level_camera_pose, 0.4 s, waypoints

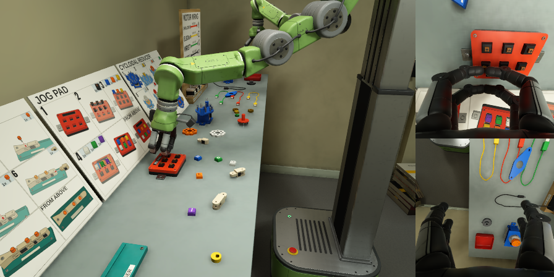R 268 240 1732, 0 100 0, -100 0 7, 126, tips 18 -74 147, 18 74 147, -18 74 147, -18 -74 147. L -148 416 854, -17 98 3, -19 -1 -98, 1, tips 19 8 128, 18 -9 131, -18 -6 129, -18 5 130. Base. Camera 445, 0 40 92, 100 1 0
R567560683500600500400500507126t500500500i500500500m500500500r500500500 L463604463483598503481499402001t500500500i500500500m500500500r500500500 B500500500

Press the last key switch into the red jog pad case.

R566560683500600500400500507126 L464608464483598503482500402000t500493498i499516492m500510494r500489493
